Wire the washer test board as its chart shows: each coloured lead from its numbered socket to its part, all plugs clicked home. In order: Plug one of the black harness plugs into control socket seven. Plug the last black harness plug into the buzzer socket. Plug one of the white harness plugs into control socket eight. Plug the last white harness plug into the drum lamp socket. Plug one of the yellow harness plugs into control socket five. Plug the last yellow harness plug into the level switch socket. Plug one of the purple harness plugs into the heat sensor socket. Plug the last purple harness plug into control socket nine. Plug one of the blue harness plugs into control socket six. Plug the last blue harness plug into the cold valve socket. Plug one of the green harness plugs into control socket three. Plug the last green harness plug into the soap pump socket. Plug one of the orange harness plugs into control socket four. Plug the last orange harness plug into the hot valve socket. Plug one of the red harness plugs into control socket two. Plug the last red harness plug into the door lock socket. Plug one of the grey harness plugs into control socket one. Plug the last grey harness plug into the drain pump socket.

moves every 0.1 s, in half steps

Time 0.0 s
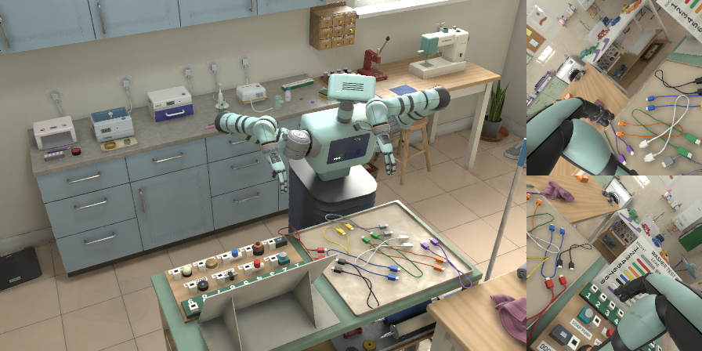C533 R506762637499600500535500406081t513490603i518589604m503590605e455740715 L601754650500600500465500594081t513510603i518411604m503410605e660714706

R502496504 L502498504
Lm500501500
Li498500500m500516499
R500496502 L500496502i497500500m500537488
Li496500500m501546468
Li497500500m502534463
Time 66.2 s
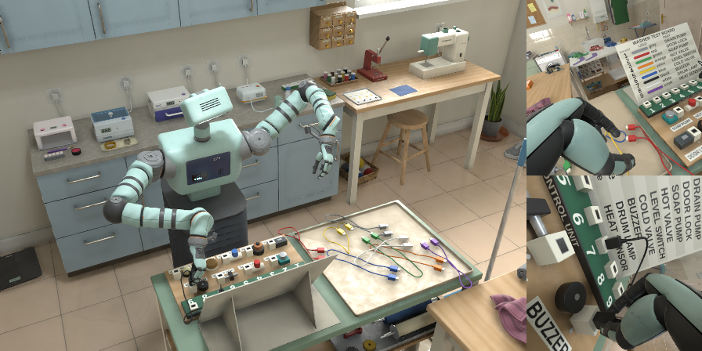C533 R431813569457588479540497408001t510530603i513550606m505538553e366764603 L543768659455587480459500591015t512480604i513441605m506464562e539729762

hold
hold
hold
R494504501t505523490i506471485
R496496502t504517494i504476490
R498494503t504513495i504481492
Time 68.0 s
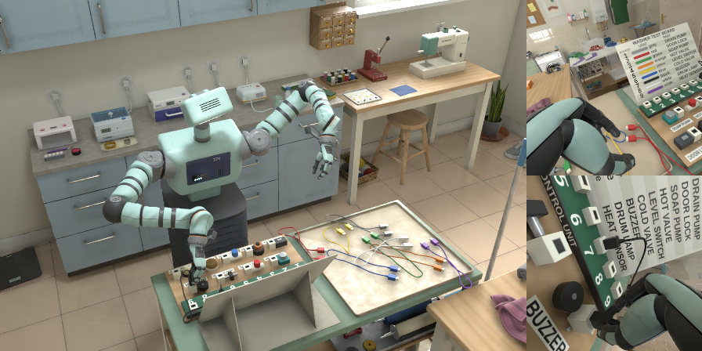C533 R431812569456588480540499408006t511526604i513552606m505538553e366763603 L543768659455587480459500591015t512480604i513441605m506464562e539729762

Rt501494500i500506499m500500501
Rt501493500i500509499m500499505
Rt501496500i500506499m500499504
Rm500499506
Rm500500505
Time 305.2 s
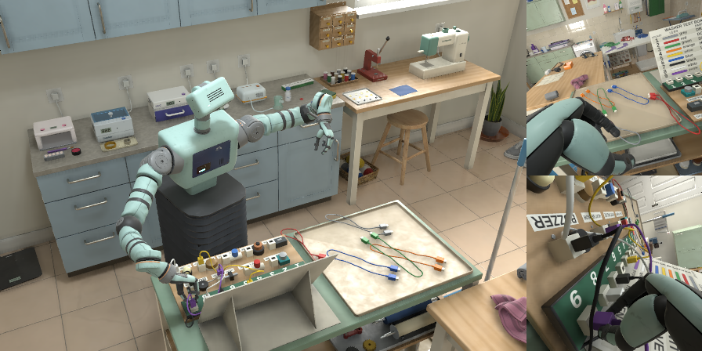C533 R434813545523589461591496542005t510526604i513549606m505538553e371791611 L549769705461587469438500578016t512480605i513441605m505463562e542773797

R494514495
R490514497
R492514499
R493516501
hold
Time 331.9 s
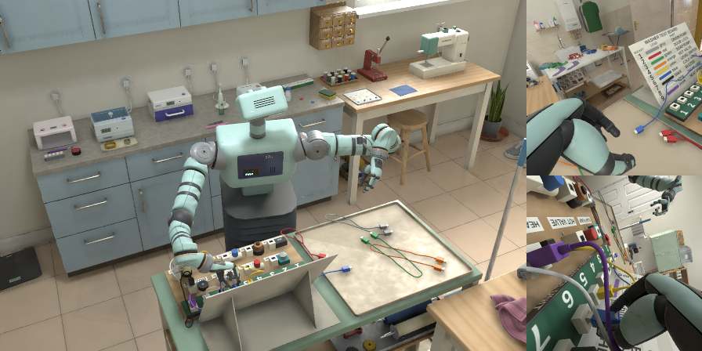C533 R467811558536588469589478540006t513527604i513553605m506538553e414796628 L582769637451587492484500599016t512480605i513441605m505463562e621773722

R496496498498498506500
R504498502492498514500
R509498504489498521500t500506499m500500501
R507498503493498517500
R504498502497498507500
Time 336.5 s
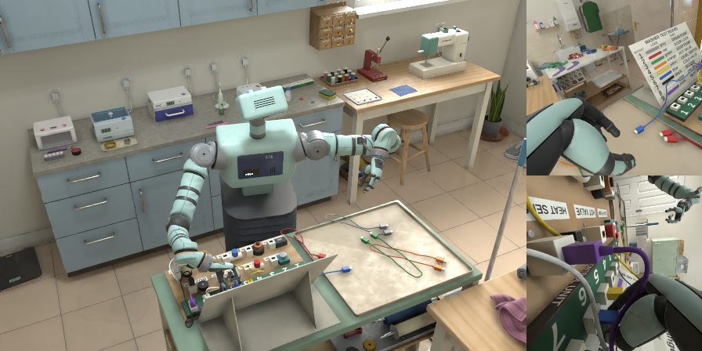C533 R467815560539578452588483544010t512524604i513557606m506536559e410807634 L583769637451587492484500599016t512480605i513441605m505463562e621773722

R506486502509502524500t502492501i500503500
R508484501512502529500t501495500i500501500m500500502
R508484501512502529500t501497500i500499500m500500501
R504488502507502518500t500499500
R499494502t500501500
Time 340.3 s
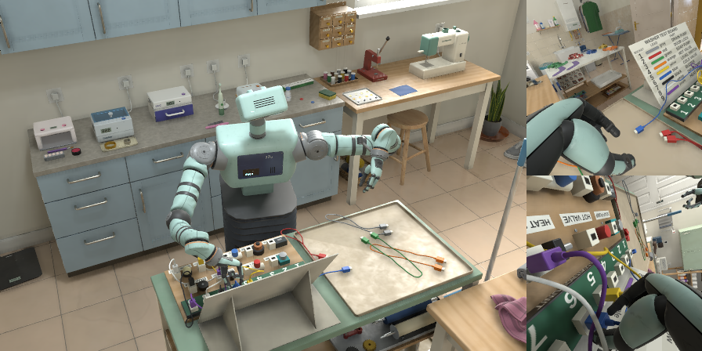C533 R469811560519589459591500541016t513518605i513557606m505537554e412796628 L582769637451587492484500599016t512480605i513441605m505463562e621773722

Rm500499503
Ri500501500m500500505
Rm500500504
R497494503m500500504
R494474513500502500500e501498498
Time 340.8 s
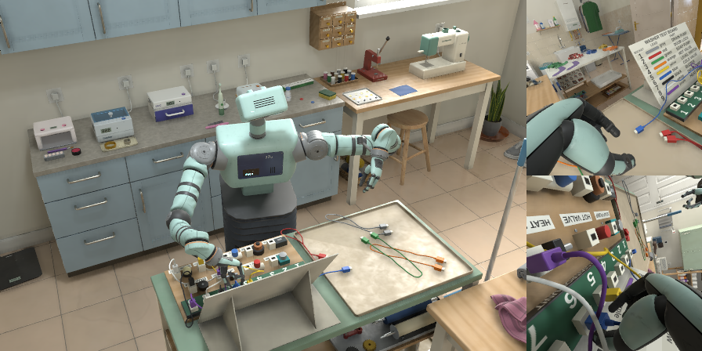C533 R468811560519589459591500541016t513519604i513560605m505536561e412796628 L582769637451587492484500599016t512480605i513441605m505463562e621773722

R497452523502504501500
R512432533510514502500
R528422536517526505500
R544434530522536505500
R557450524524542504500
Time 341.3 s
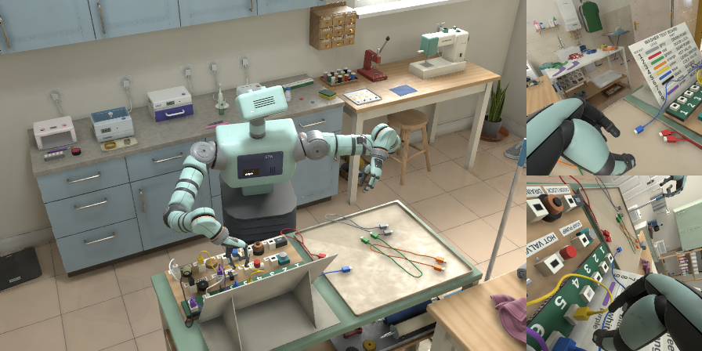C533 R474795568509594466597499523016t513519604i513560605m505536562e411789626 L582769637451587492484500599016t512480605i513441605m505463562e621773722

R565466521527542503500
R570474519527542498500
R574480521526544496500
R573486523526542496500
R575488523525542493500
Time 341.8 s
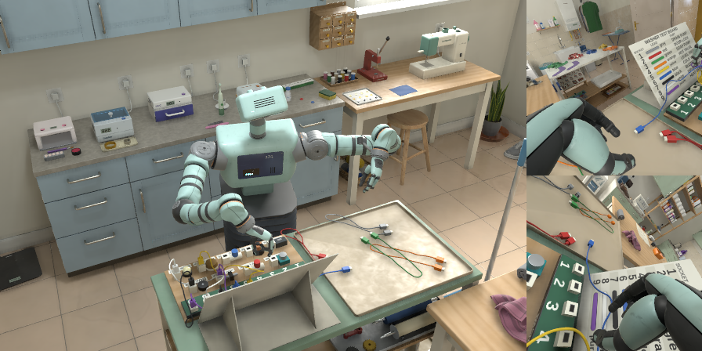C533 R494789574499599490598499482016t513519604i513560605m505536562e422780622 L583769637451587492484500599016t512480605i513441605m505463562e621773722

R576490522525544491500
R576494522524544489500
R577498524523542486500
R577500524522542483500e549508503 L497496503
R577502524520544483500
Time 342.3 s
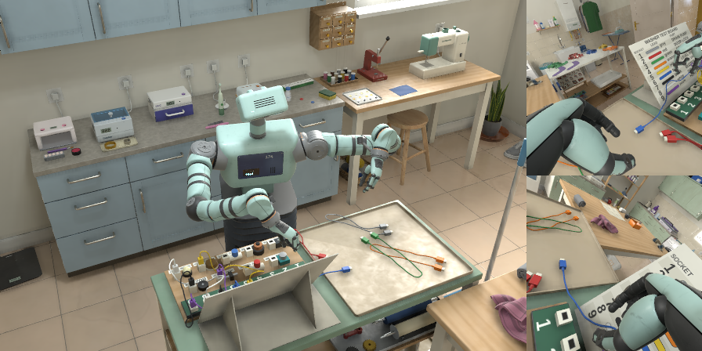C533 R516789580510599512582499443016t513519604i513560605m505536562e435777621 L582769637451587492484500599016t512480605i513441605m505463562e621773722

R576506526519544482500
R576510526518544479500
R573518527516544478500
R571530526514544478500
R571548526510542476500
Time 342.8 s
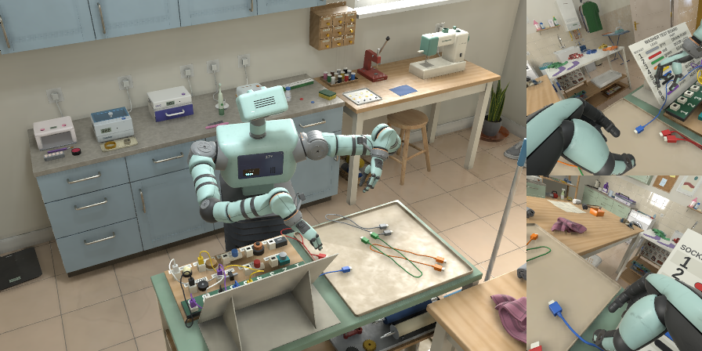C533 R538793587534592519551499414016t513519604i513560605m505536562e446782624 L582769637451587492484500599016t512480605i513441605m505463562e621773722

R570562525508540475500
R561574524507534479500
R550578519504526485500
R536568513502516490500
R520550509
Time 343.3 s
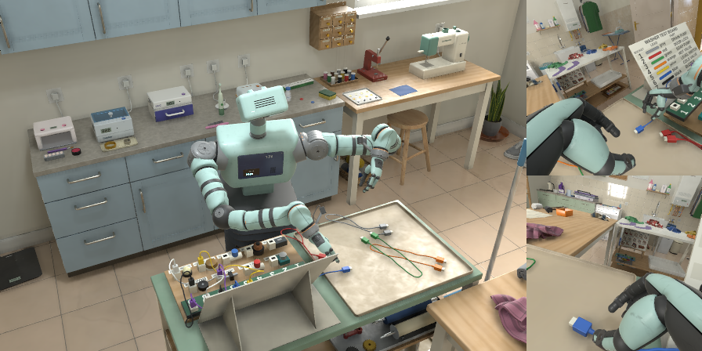C533 R555812592553584513526498403016t513519604i513560605m505536562e455794630 L583769637451587492484500599016t512480605i513441605m505463562e621773722

R507528505
hold
hold
hold
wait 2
R496496500
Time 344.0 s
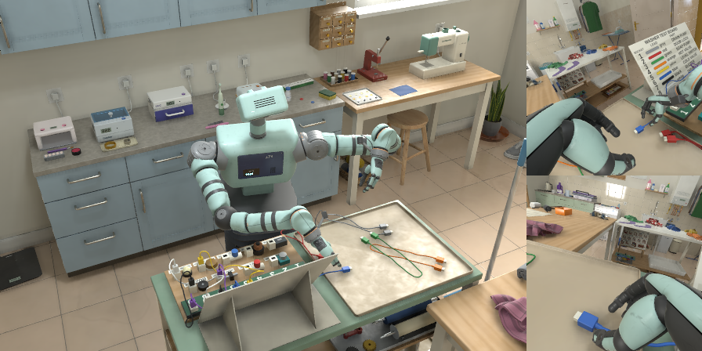C533 R556816592553584512525498403016t513519604i513560605m505536562e456796632 L582769637451587492484500599016t512480605i513441605m505463562e621773722

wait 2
R497496501
hold
R499498502
R504508500499502497500
R512518497497502497500
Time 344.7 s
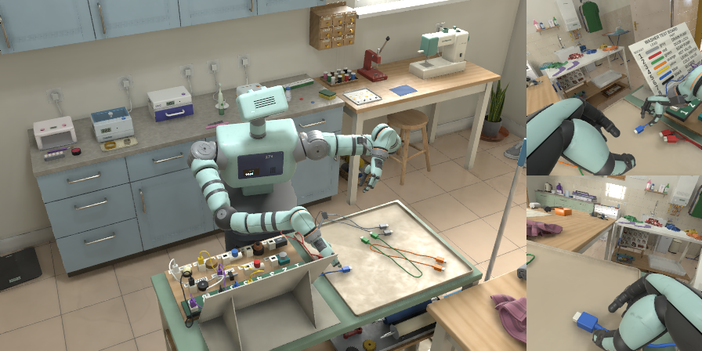C533 R557817592554583512525497403016t513519604i513560605m505536562e457797632 L582769637451587492484500599016t512480605i513441605m505463562e621773722

R515522496496500498500
R514522497496500498500
R513522501496500498500
R514520504
R509514504
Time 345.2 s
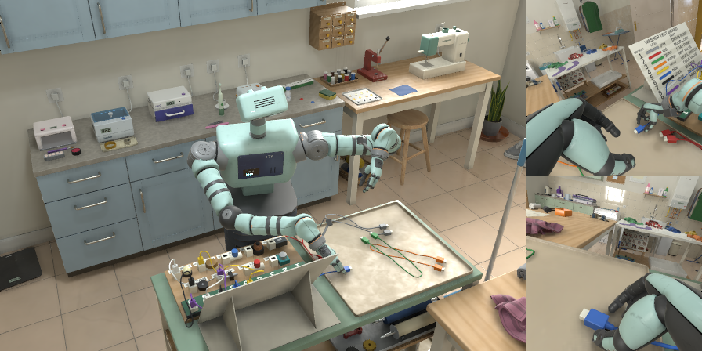C533 R561824591555583509525495403016t513519604i513560605m505536562e461798635 L582769637451587492484500599016t512480605i513441605m505463562e621773722

R507508505
hold
Rt499500501
hold
Rt499503501i500494500
Rt499504500
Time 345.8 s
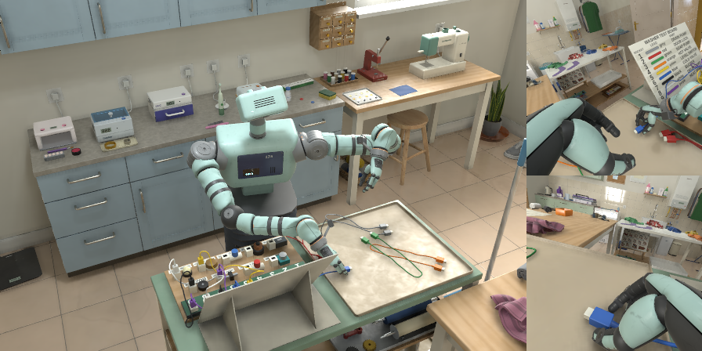C533 R562825591555583510525495403014t514521605i513558606m505536562e462798635 L582769638451587492484500599016t512480605i513441605m505463562e621773722

Rt499505500i500494500
Rt498505500i500494500
Rt498505500i500494500
Rt498501500i500497500
Rt499506498i501494498
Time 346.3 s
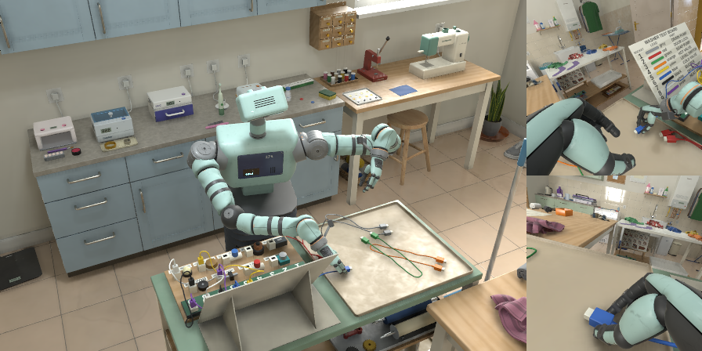C533 R563825591555583510525495403008t515524605i513552606m505536562e462798635 L582769638451587492484500599016t512480605i513441605m505463562e621773722

Rt499510497i502490496m500500498
Rt499514495i502488495m500500497
R497500501t499513496
R497498501t499513496i502488496m500500497
R497492501
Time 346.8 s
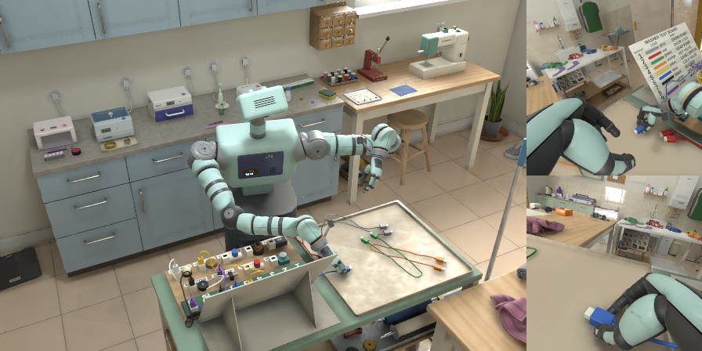C533 R563825591555583510525495403006t515525604i513550605m505537559e462798635 L582769638451587492484500599016t512480605i513441605m505463562e621773722

R497484501m500500497
R497472501t499509498i501491498
R497466501t500506499i501494499m500500497
R497464503i501494498
R497472503
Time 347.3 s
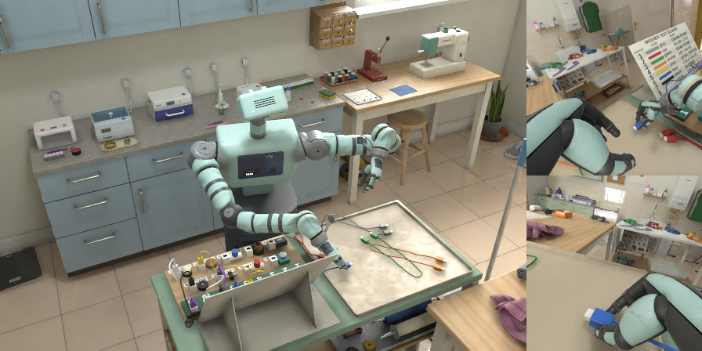C533 R563819591555583509525494403007t514525605i513551606m506537555e462796634 L582769637451587492484500599016t512480605i513441605m505463562e621773722

hold
R497494501
hold
hold
R497472503t501510497i501491497
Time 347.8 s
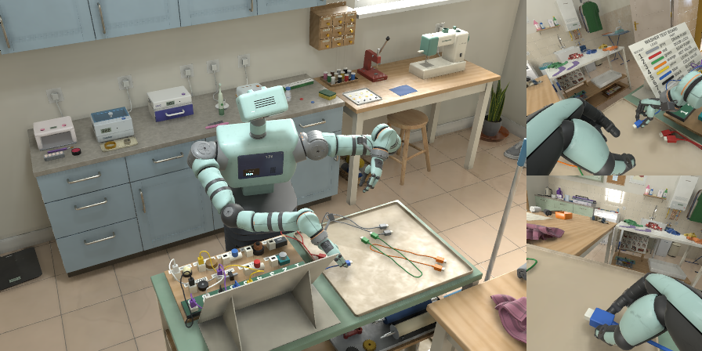C533 R563818591555583509525494403007t514525605i513551605m506537555e462795634 L582769637451587492484500599016t512480605i513441605m505463562e621773722

R494442504500498500500m500501499
R489414504499496502500e501454483
R486396503498492504500i502490497m500501499
R479386504499488508500m500500499
R473382506498486510500
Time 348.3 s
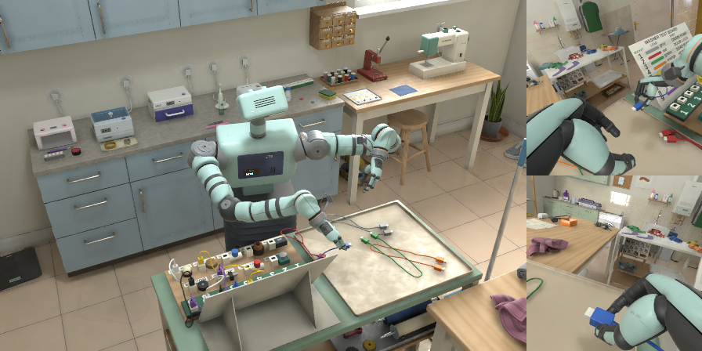C533 R560795591552585512530495405007t514525604i513551605m506538553e461783630 L582769637451587492484500599016t512480605i513441605m505463562e621773722

R469380506496482509500t501511497
R465382507495478511500t501513496i501487495
R459382509494476513500t502515496i502485495
R453384508494474515500t502517495i503483494
R442392508490468518500t502519494i503482493
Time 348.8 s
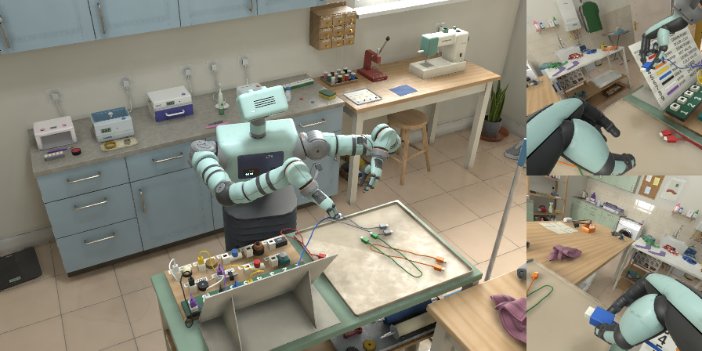C533 R549763593539591517550495414006t515526604i513551606m506538553e460763627 L582769637451587492484500599016t512480605i513441605m505463562e621773722

R429402509488462519500t502520492i504480491
R418418508485460520500
R410434507482458521500
R405452507481456520500t500520493
R404466507480456517500
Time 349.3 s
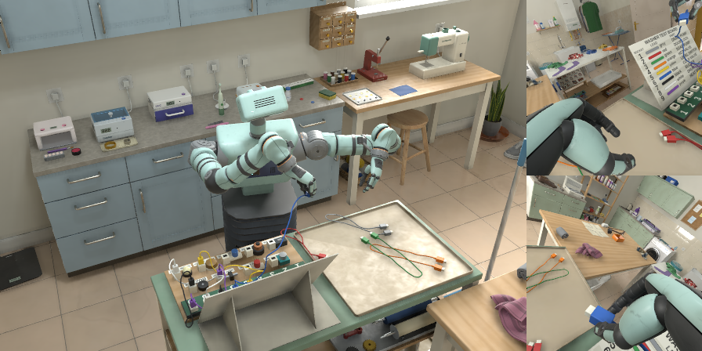C533 R527743595515598512580495440005t516526604i513551605m506538553e450750625 L582769637451587492484500599016t512480605i513441605m505463562e621773722

R402480506480456517500
R401492508478456517500
R399502507477456514500
R397512506476456511500
R397526506475456509500
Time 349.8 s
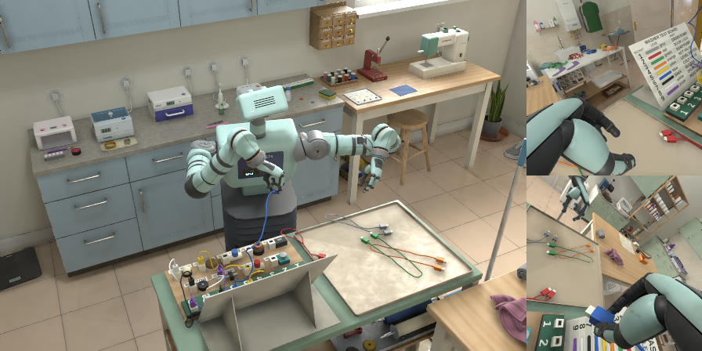C533 R500742595502600491598496479005t516526605i513550605m506538553e432754622 L582769637451587492484500599016t512480605i513441605m505463562e621773722

R399540507475456507500e431560494
R404558507476458505500e433578499
R410576507479462504500e434592507
R421592507482466501500e441604516
R434602507485472500500e455612524
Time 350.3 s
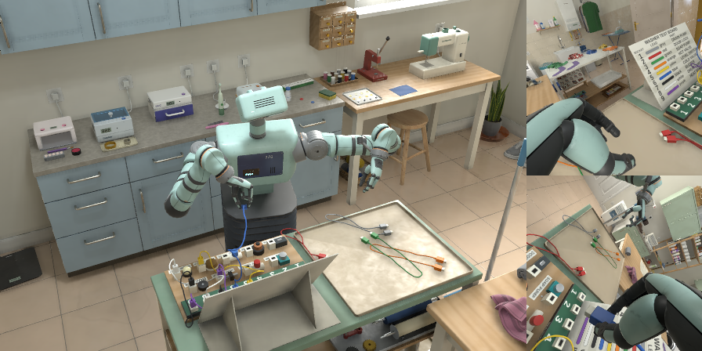C533 R475759596507595469598498518005t516526605i513550605m506538553e413776623 L582769637451587492484500599016t512480605i513441605m505463562e621774722

R446610505487476499500e469616532
R455614504489480500500e480616541
R458618506491482501500e482610551
R465616507494484499500e480600557
R470610504494488498500e491592557
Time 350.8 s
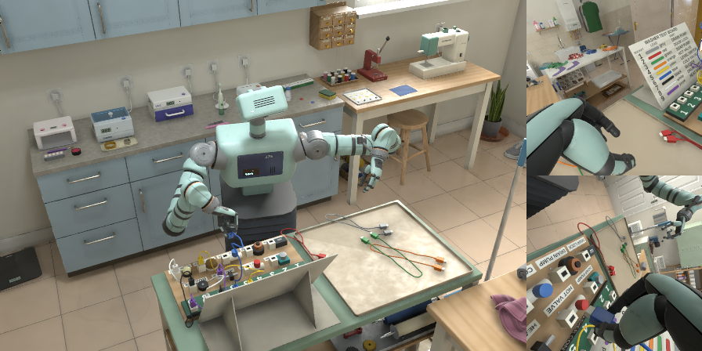C533 R463790597516590461593499537005t516526605i513550605m506538553e406807635 L582769637451587492484500599016t512480605i513441605m505463562e621773722

R474600504494490499500e507582555
R485580504e517564546
R494556504500498500500
R497530503
Rt499514495i503486495
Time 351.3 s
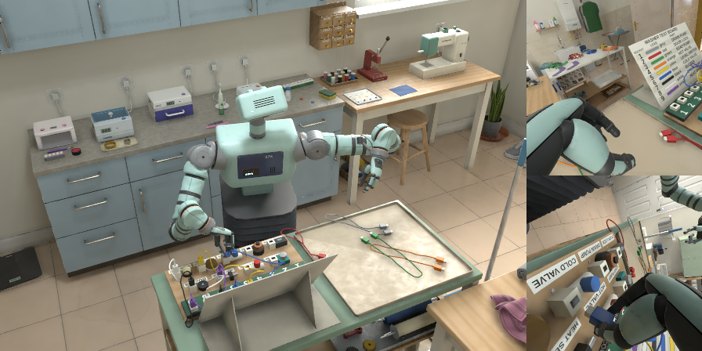C533 R459810597519589459591499541005t515526605i513550605m506538553e409822646 L582769637451587492484500599016t512480605i513441605m505463562e621773722

Rt498509497i501491497
hold
hold
Rt501510497
hold
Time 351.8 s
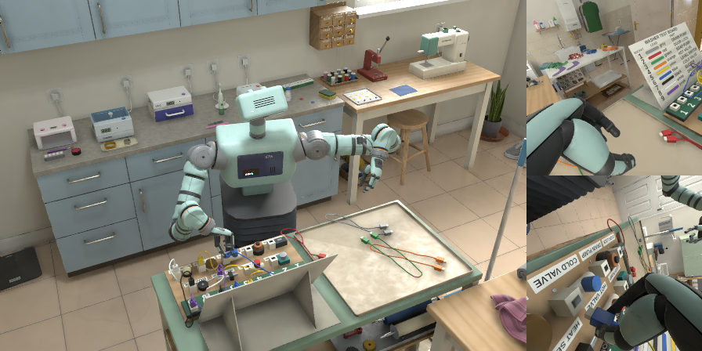C533 R459810597519589459591500541006t514525604i513551605m506538553e409822646 L582769637451587492484500599016t512480605i513441605m505463562e621773722

hold
hold
hold
hold
R497498503489500495500
R495498507478500491500t500508498i501492498
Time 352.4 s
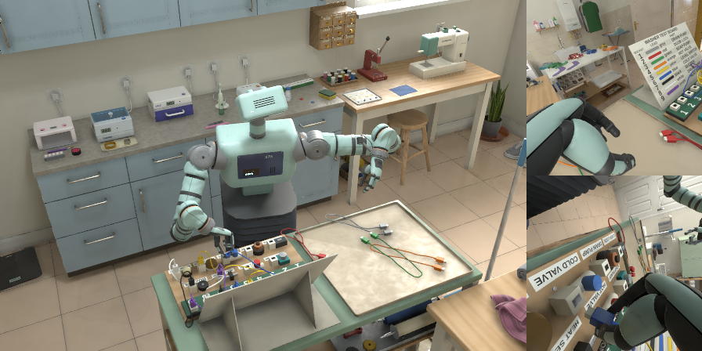C533 R459810597520588456591500541006t514525604i513551605m506538553e410824647 L582769637451587492484500599016t512480605i513441605m505463562e621773722

R494498508476500490500t500507498
R495500507476500490500i501492498e542536529
R496500505476500490500t500506499i501492498m500500501
R496502505478500491500t500507499e534528532
R496508505485500494500t500506499i501493498
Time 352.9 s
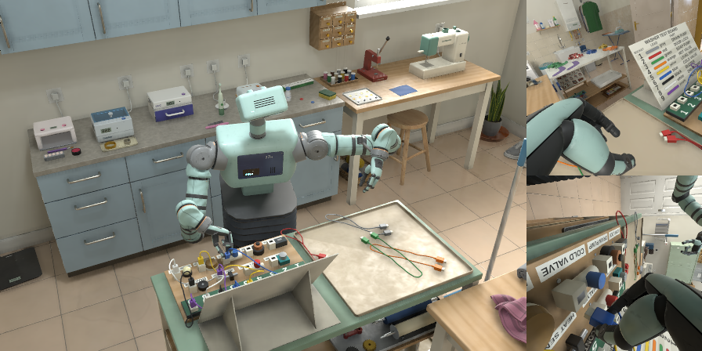C533 R459810598529572437591500541007t514525605i513551606m506538554e419833656 L583769637451587492484500599016t512480605i513441605m505463562e621773722

R496514505m500500501e503512519
R498510506t501507498
R495504507i501494498m500500501
R493498510504500502500
R494496513506500502500
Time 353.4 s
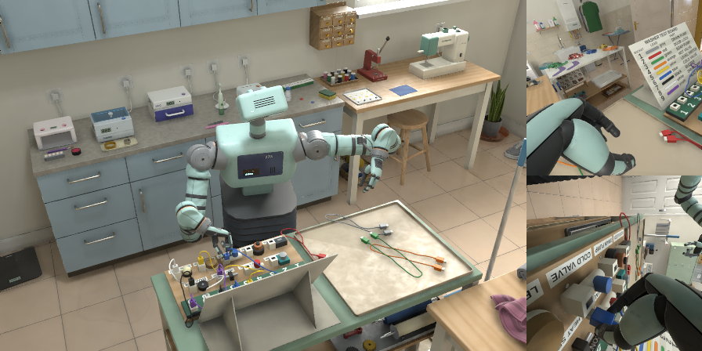C533 R458813599528573437591500541007t514525604i513552606m506537555e418835659 L582769637451587492484500599016t512480605i513441605m505463562e621773722

R493496512506500502500
R493494512506500502500
R493494512506500502500
R493496510506500502500
R494496508506500502500
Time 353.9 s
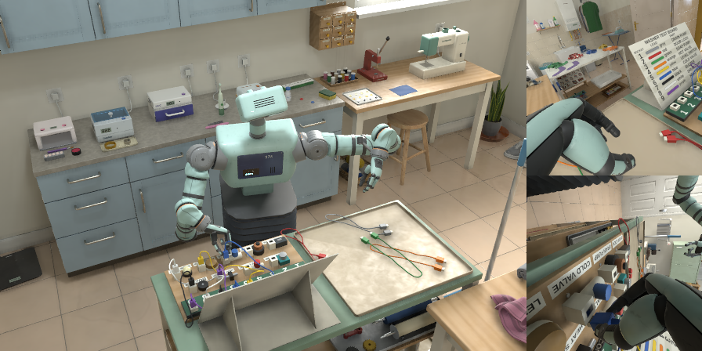C533 R457812602526577441591500541007t514525604i513552606m506537555e412833658 L582769637451587492484500599016t512480605i513441605m505463562e621773722

R497496507504500502500
R498496506t499506499i501493498m500500501
hold
R500494496
R503488488
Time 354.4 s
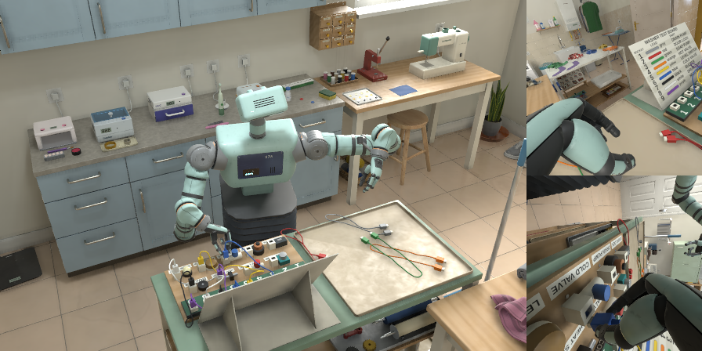C533 R457812602526577442591500541007t513525605i513552606m506537555e411832658 L582769637451587492484500599016t512480605i513441605m505463562e621773722

R503478493
R500474500504500500500
R495480502516498498500e480474476
R492490503529496497500e472470475
R492494503536494498500e465464474
